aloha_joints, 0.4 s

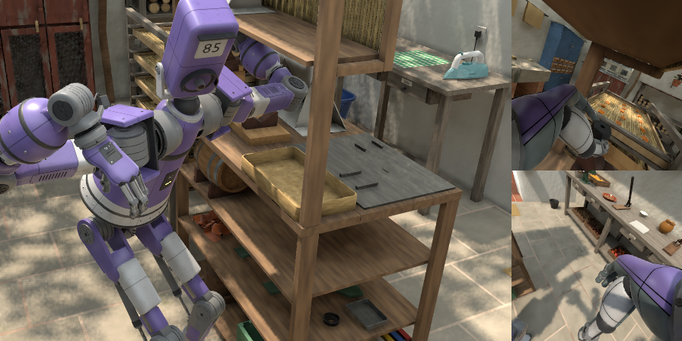R joints 126 116 -47 128 -58 98 -157, 239 -367 258, -18 18 -97, 98 5 -17, 80, tips 15 -1 124, 21 95 125, 4 94 125, -12 95 122. L joints 94 73 92 101 -53 -47 32, -280 703 299, -32 83 -47, 95 25 -20, 20, tips 15 -22 124, 15 -72 125, 7 -43 73, -10 -40 65. Torso joints 363. Base. Camera 1037 -1126 864, -48 76 -44, 83 55 5
[1.632, 1.271, 1.606, 1.758, -0.921, -0.817, 0.560, 0.21, 0.015, -0.022, 0.124, 0.015, -0.072, 0.125, 0.007, -0.043, 0.073, -0.010, -0.040, 0.065, 2.198, 2.026, -0.816, 2.232, -1.014, 1.717, -2.732, 0.84, 0.015, -0.001, 0.124, 0.021, 0.095, 0.125, 0.004, 0.094, 0.125, -0.012, 0.095, 0.122, 0.363, 0.000, 0.000, 0.000]

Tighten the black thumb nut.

[1.581, 1.234, 1.609, 1.688, -1.210, -0.740, 0.887, 0.01, 0.016, -0.040, 0.120, 0.017, -0.055, 0.121, 0.007, -0.043, 0.071, -0.010, -0.040, 0.063, 2.198, 2.026, -0.816, 2.231, -1.013, 1.717, -2.732, 0.84, 0.015, -0.001, 0.125, 0.021, 0.095, 0.126, 0.004, 0.094, 0.125, -0.012, 0.095, 0.122, 0.363, 0.000, 0.000, 0.000]
